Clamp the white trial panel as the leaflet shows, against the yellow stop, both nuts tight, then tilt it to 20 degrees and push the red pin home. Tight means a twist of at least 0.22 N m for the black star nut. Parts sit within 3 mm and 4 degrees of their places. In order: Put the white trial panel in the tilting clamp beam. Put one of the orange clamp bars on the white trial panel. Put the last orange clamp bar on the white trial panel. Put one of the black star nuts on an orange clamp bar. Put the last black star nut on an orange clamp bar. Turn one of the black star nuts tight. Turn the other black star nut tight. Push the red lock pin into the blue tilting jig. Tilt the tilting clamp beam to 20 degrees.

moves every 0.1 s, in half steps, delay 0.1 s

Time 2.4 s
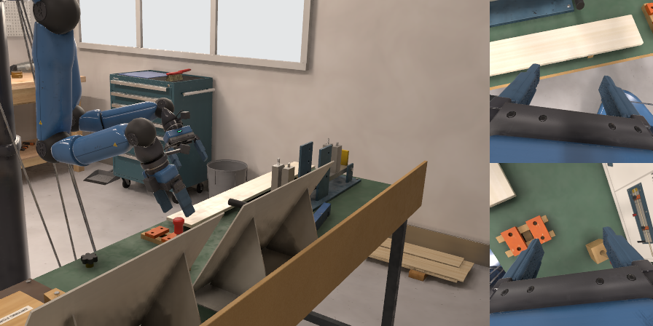C516 R462627574539592509565480426094e372593606 L461625682550571449420514442094e353594704

hold
R521492506510504493500
R553480517525512480500
R578470524538518472500
R594462528546520467500
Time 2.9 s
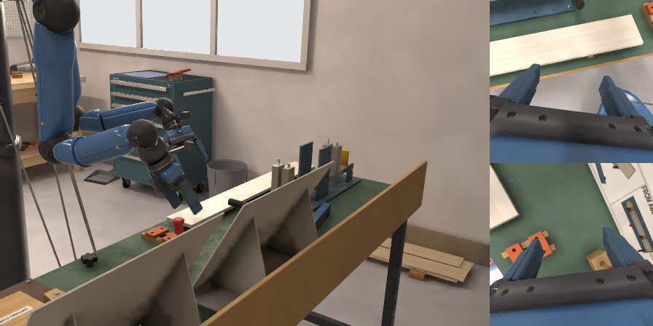C516 R473623577551583521556485419094e376594605 L461625682550571449420514442094e353594704

R589462525545518470500
R569468521537512476500
R541478513524508484500
R516490506
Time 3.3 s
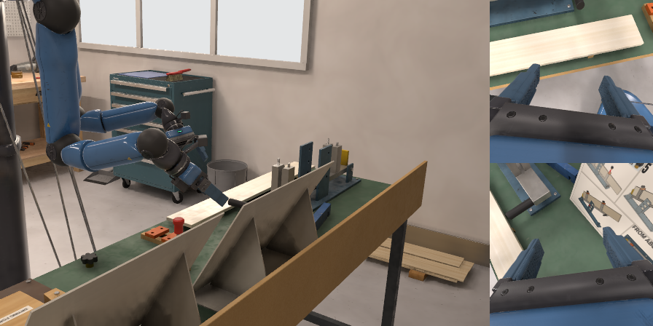C516 R488617582567565535546500411094e381594601 L461626681549571449420514442094e353594704

hold
hold
hold
R500494500 L500494500
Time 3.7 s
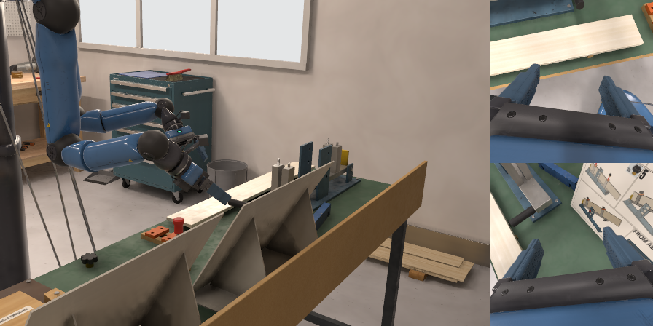C516 R488617582568564535546500411094e381594601 L461626682550571449420514442094e353594704

R500480500e500482500 L500480500e500482500
R500466500e500464500 L500466500e500464500
R499460498e500456500 L500460500e500456500
R498466499e500462500 L498466501e500462500
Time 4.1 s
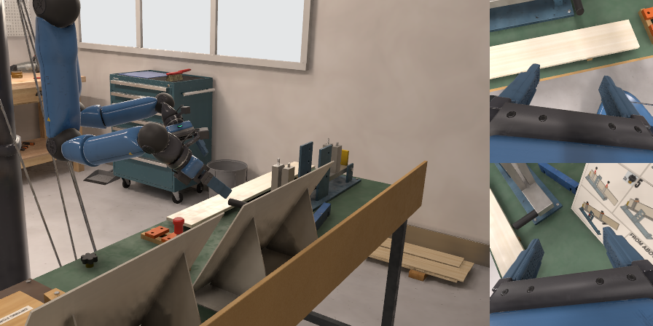C516 R488610582568564535546500411094e381588601 L461619682550571449420514442094e353588704

R500478500e498476501 L498478501e500476500
hold
hold
hold
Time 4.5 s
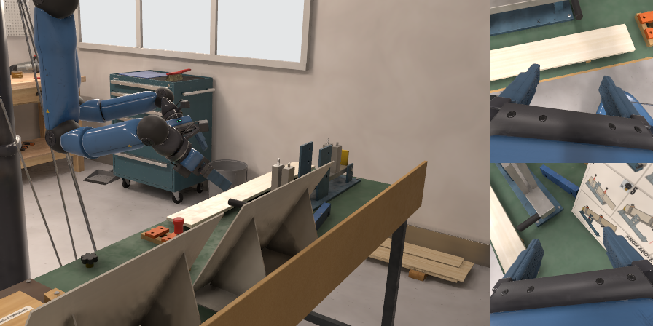C516 R488608582568564535546500411094e381585601 L461616682549571449420514442094e353585704

hold
hold
B500502498
B502506493
L500500500 B504513486
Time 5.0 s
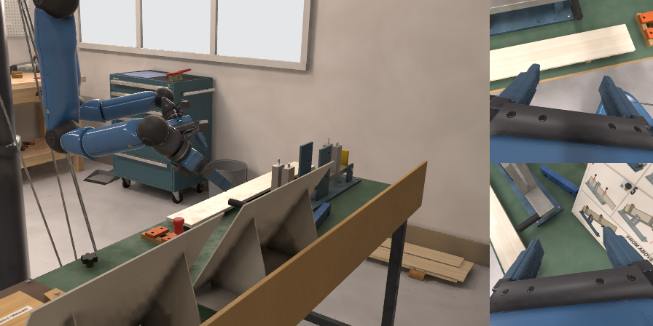C516 R488608581568564535545500411094e380585602 L461616681549571449420514442094e353585705

B506520478
B508527471
B511533464
B513539457
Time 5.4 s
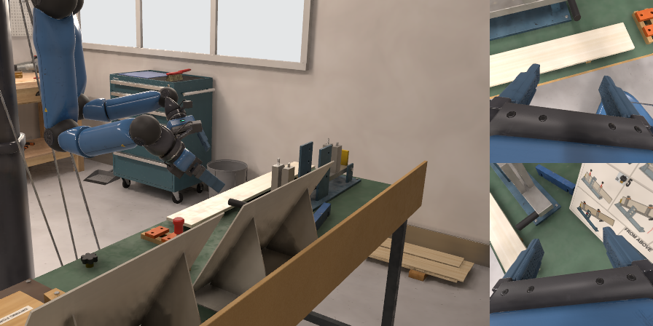C516 R483608581571564530539500408094e377585611 L463616683545571446416514448094e358585716

B514545451
R501500502 B516549446
B518553441
B520557436
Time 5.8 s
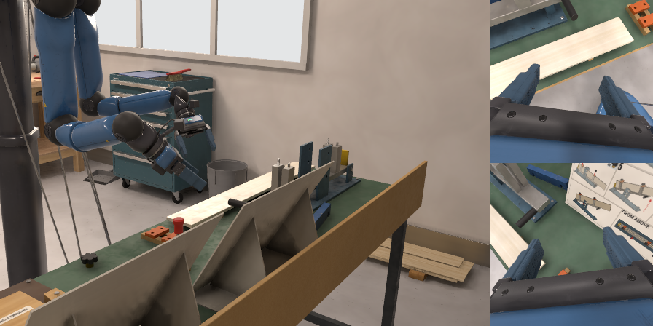C516 R471608582574564518524500403094e371585630 L468616685536571439409514462094e371585736

B521560433
B522563430
B522565429
B523566427
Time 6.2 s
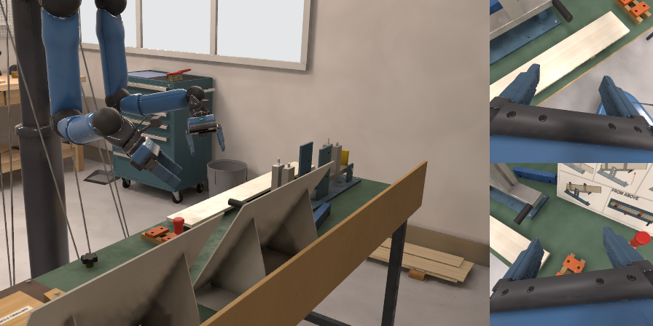C516 R457607586577564502503500400094e369585654 L476616688523571433403514482094e391585758

B524566426
B524565426
B523564428
B522563430
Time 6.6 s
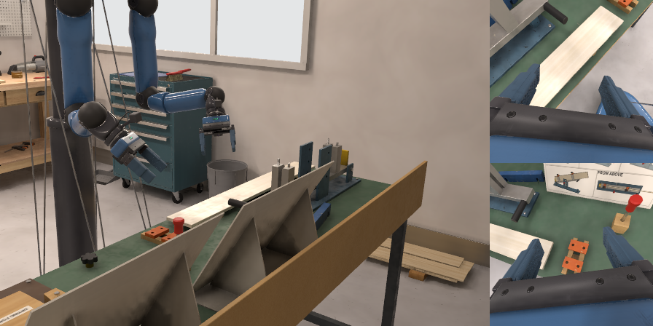C516 R443607594575564485480500402094e373585679 L484616689507570429401514505094e418585776

B521561432
B520558435
B518555439
B517550444
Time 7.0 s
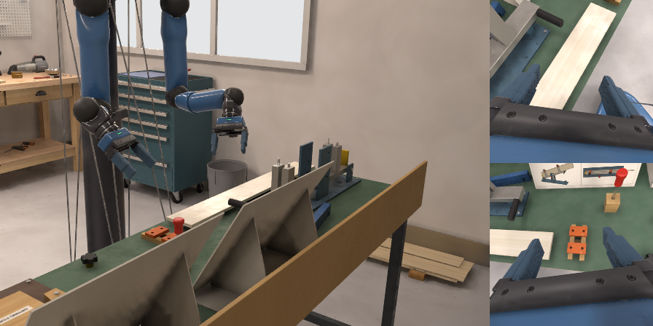C516 R432607603570564469460500408094e381585701 L492616687492570430404514525094e444585786

B515545450
B513540456
B511535462
B509528469
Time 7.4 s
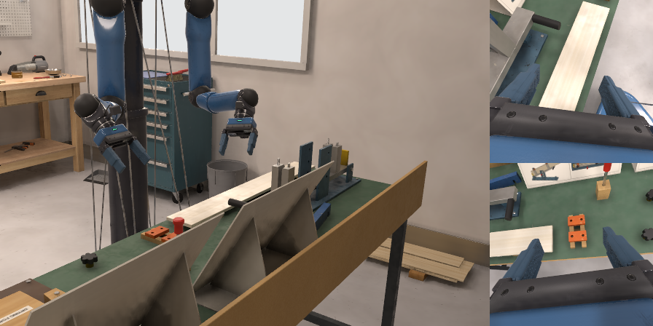C516 R426607611565564459447500415094e389585714 L498616685481570432409514539094e464585790

B506522476
B504515483
B502508491
hold
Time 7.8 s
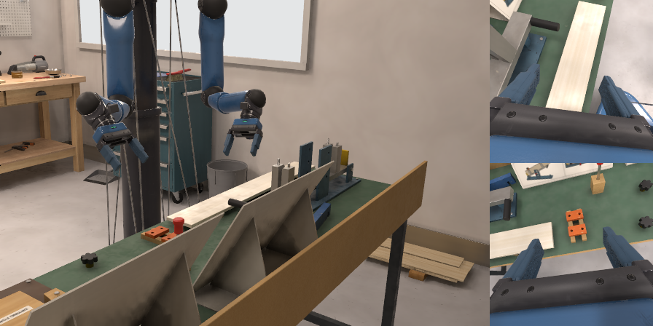C516 R423607615562564455441500419094e392585720 L500616684477570433412514545094e471585791

hold
hold
hold
hold
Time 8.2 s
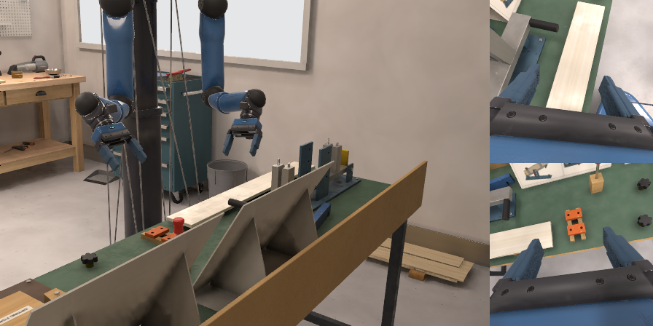C516 R422608615562564455441500419094e392585720 L499616684477571433412514545094e471585791

hold
hold
hold
hold
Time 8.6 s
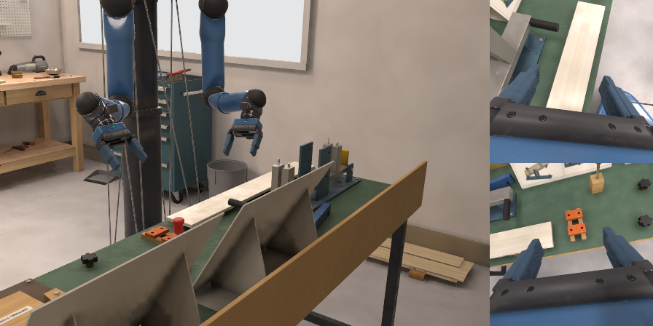C516 R423607615562564455441500419094e392585720 L500616684477571433412514545094e471585791

L500482500494512479460
L504464499486526454460
L505458503482536439460
L504458505481542430460
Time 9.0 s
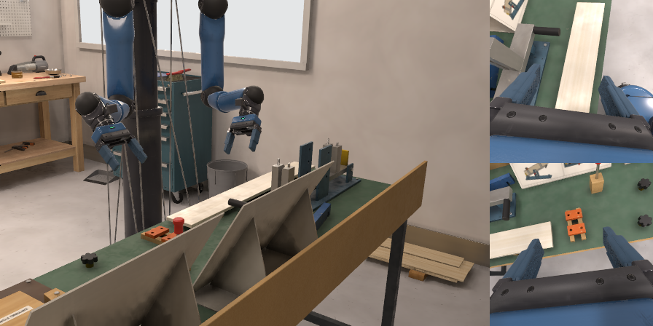C516 R423608615562564455441500419094e392585720 L500611684484570431425537554079e469585794

L502464508486544425465
L501474510487542422500
L500486515489542422500
L499496519493540421500
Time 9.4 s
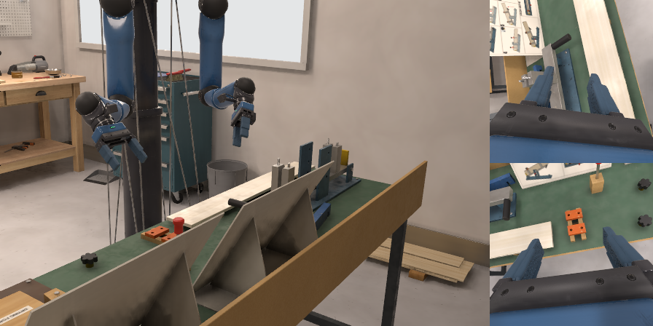C516 R423608615562564455441500419094e392585720 L500605686500566425479573565050e466584801

L500508521497540420500
L499518525499538419500
L497528530500536418500
L495536533505534419500
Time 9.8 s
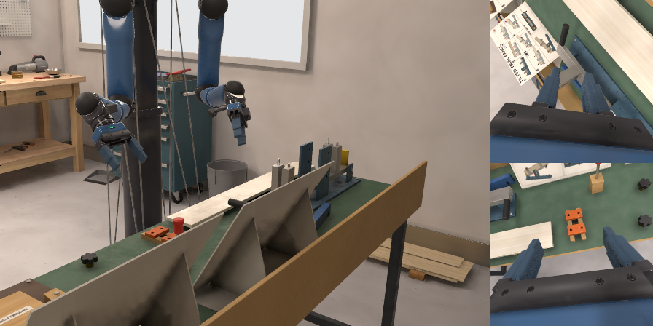C516 R423608615562564455441500419094e392585720 L500607691517559421544567560036e462582814

L496542535509534418500
L494546535511532417500
L495544533510526422500
L495538531512522428500
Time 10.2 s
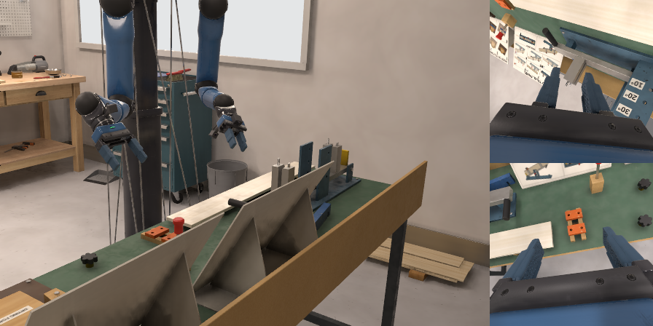C516 R423608615562564455441500419094e392585720 L499617699531549419587520545036e462579825

L496534528514520435500
L497532526514516442500
L497530524513514446500
L497530524515512445500
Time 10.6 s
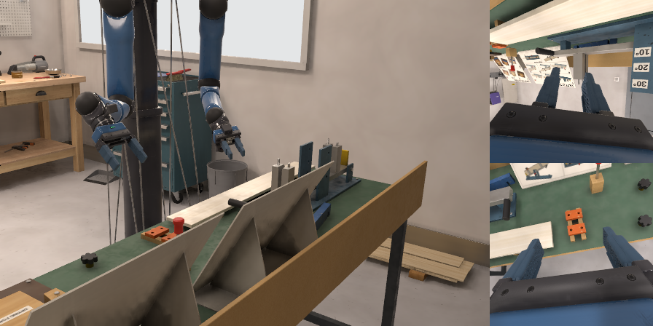C516 R423608615562564455441500419094e392585720 L498624705541539418591472531036e465578829

L497534526517512438500
L497536530520514429500
L493538533524512422500
L494540535525510417500
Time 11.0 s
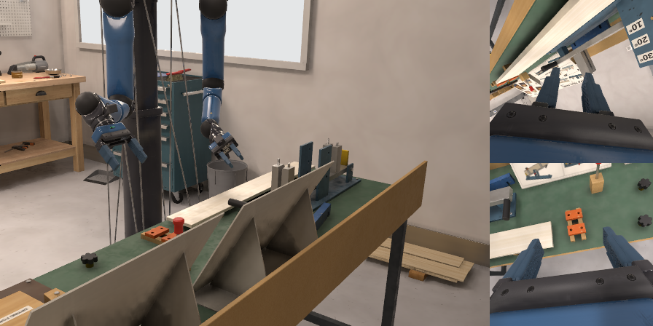C516 R423608615562564455441500419094e392585720 L497633711549529418568428516036e471578829

L498548528526508421500
L505558517526504427500
L509556503521502446500
L513548488511500474500
